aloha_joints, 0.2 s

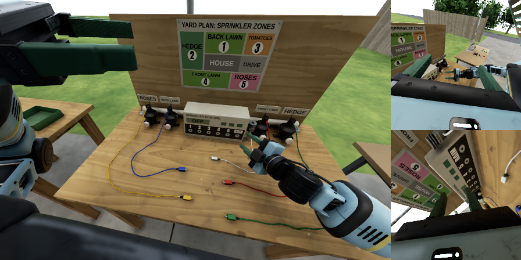R joints 62 50 -61 126 -1 -43 -2, 538 -124 162, 85 46 -25, -41 27 -87, 44. L joints 84 42 -3 143 -92 72 25, 345 134 513, 50 -86 -8, -87 -49 -8, 110. Torso joints 446. Base. Camera 172 14 543, 71 12 -69, 17 -99 0
[1.460, 0.733, -0.054, 2.493, -1.607, 1.258, 0.434, 1.00, 1.084, 0.875, -1.071, 2.200, -0.020, -0.749, -0.038, 0.40, 0.446, 0.000, 0.000, 0.000]

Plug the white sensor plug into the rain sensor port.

[1.457, 0.733, -0.053, 2.493, -1.607, 1.258, 0.432, 1.00, 1.203, 0.859, -1.142, 2.179, 0.234, -0.830, -0.114, 0.40, 0.446, 0.000, 0.000, 0.000]
